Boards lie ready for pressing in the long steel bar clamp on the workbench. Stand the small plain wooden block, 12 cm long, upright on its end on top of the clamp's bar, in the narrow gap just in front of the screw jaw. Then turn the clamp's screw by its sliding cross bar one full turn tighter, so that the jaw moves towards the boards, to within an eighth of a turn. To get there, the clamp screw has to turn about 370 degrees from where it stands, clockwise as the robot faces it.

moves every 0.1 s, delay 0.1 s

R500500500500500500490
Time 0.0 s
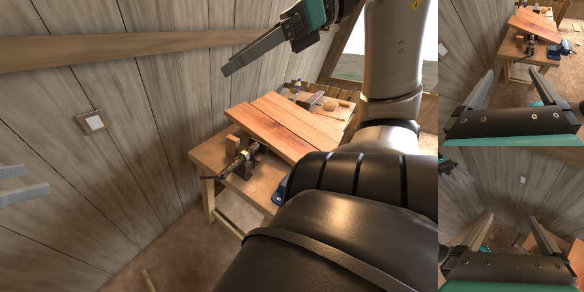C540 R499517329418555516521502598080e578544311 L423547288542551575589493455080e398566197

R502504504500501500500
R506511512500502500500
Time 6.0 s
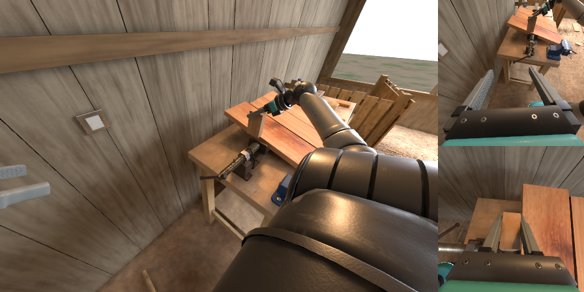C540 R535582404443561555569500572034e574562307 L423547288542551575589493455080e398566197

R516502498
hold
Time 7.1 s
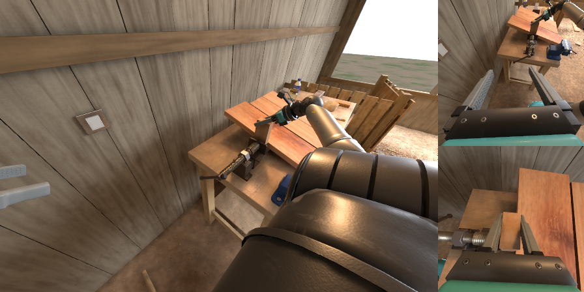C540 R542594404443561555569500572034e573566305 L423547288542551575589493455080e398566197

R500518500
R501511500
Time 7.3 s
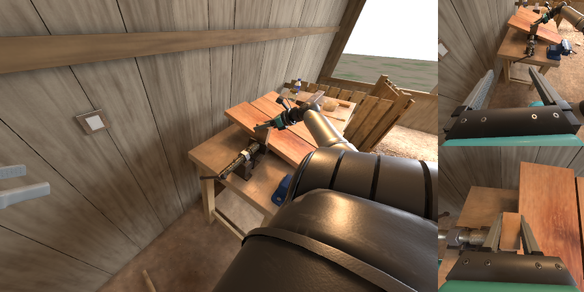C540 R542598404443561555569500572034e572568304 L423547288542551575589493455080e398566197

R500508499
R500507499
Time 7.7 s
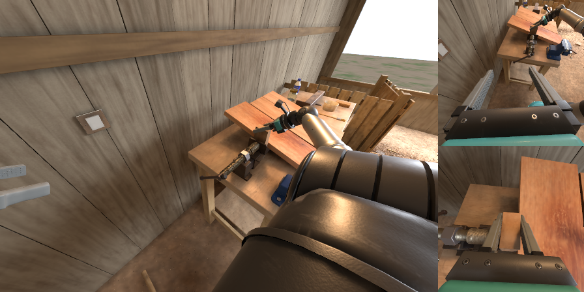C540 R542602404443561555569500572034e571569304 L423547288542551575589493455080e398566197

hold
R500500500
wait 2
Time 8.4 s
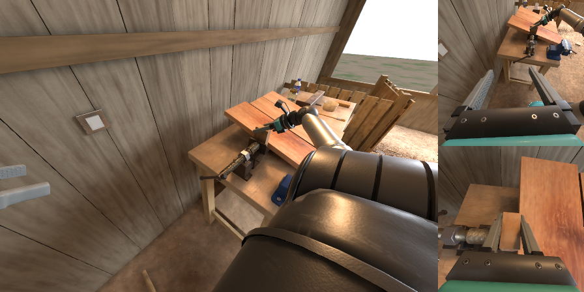C540 R542602404443561555569500572034e571569304 L423547288542551575589493455080e398566197

L508512506496495473500
L511515508493494464500
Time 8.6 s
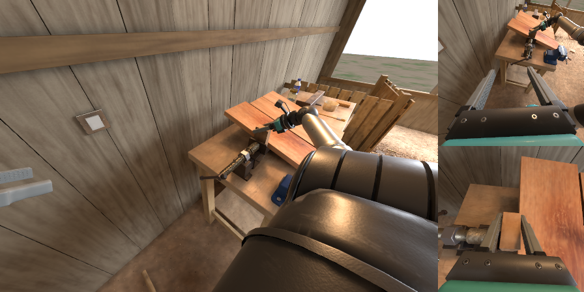C540 R542602404443561555569500572039e571569304 L423548289544549576589485457072e399569196

L513517510489494457500
L514519512487495454500
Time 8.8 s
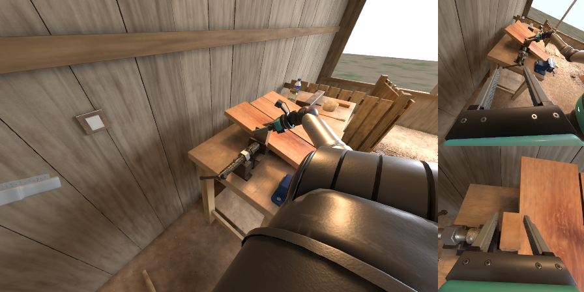C540 R542602404443561555569500572060e571569304 L426552291553538576583457463050e403574196

L514520512484497454500
R501500500 L514521512482499454500e524524506
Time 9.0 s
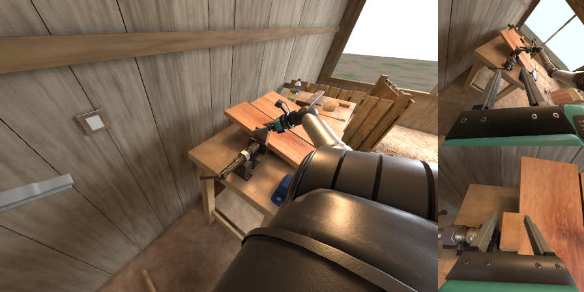C540 R542602404443561555569500572060e571569304 L428555292560529575570435470045e408580195

R505496496 L514521512479501456500e522520508
R511491490 L515521512477502458500e519516508
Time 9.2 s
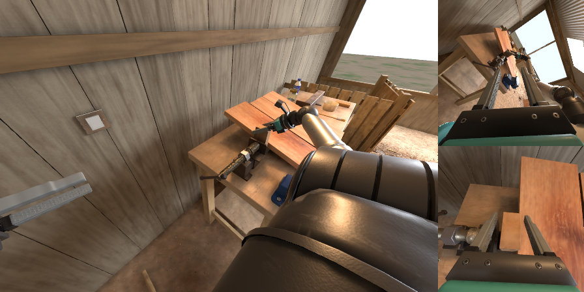C540 R542602404443561555569500572060e571569304 L432561296567513573535408484045e413585196

R517484484 L515521512476503460500
R521478480 L515522512474505461500
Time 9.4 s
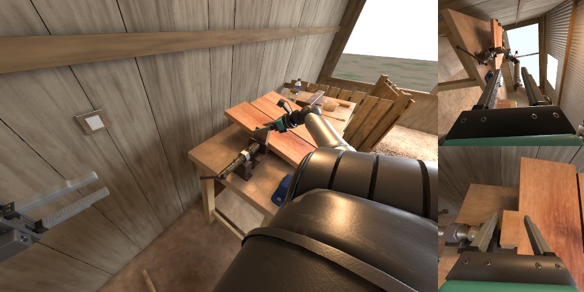C540 R545600402443561555569500572060e573569302 L436566298571503570504400500045e417588198

R523474477 L515522513473506463500
R525472476 L515522514472506464500
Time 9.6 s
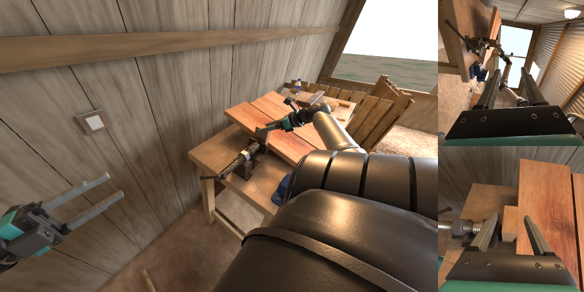C540 R549595398443561555569500572060e576568299 L439570301573495568475405520045e420591200

R525470476 L516522514470506465500
R524471477 L516523514469507466500e511506510
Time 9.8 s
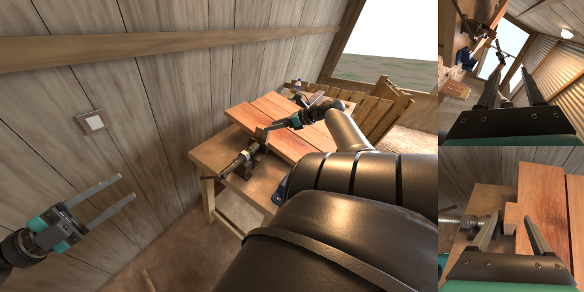C540 R554589392443561555569500572060e579567294 L443575304574489566453421540045e422592202

R520476481 L517523515469507467500
R516481486 L518523516468507468500
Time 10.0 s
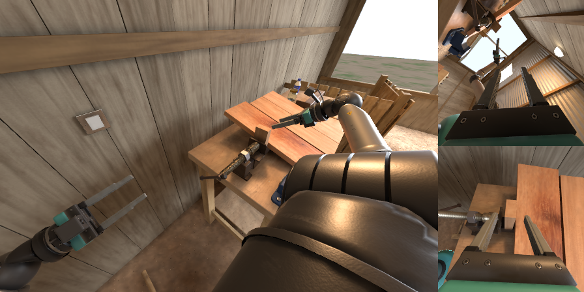C540 R558585389443561555569500572060e581566291 L445579306574486566441440554045e425593204

R509489492 L517523516467506469500
L518523516467506469500
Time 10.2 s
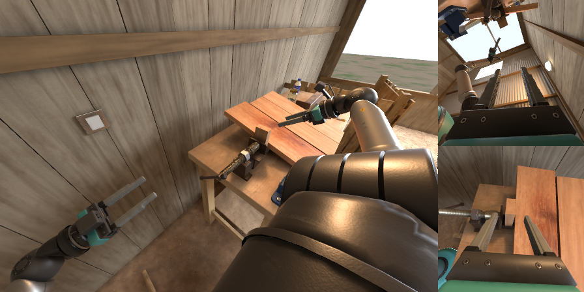C540 R563579384443562555569500572060e583565289 L450585310573483566432478570045e426594206

L519524517467505469500
L519524517466504469500
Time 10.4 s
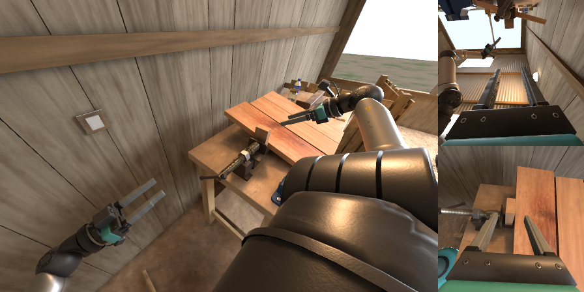C540 R564578383443561555569500572060e583565289 L455590313572482567434512574045e428594208

L519524517465503469500e509503508
L520524518465502469500
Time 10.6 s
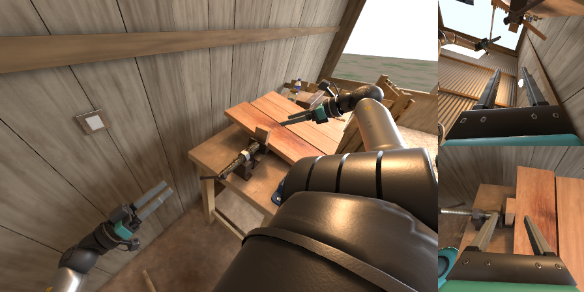C540 R564578383443562555569500572060e583564289 L459596317570483569443545569045e429595210

L521525519465501468500
L521525519465499468500
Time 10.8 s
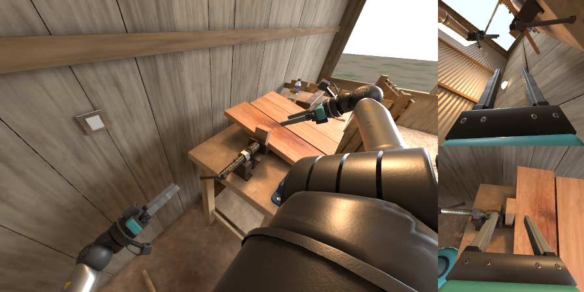C540 R564578383443562555569500572060e583565289 L463601321567486573457572554045e431596212

L521525519465497468500
L521525519465495468500
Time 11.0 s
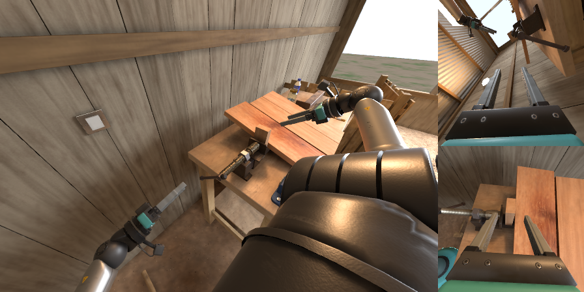C540 R564578383443562555569500572060e583565289 L468606325564489576477592532045e433596214

L522524519465492467500e498497510
L522524519466489467500e494493515
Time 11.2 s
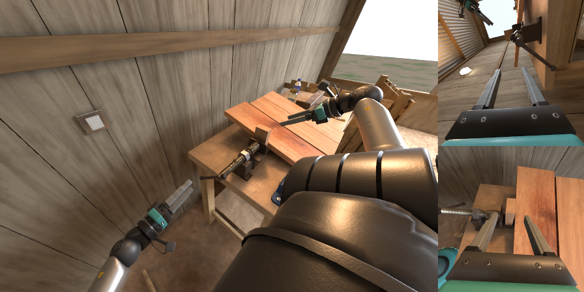C540 R564578383443562555569500572060e583565289 L472612329559495581499600506045e434596216

L519525517469488470500e498494517
L517523515473488474500e506497516
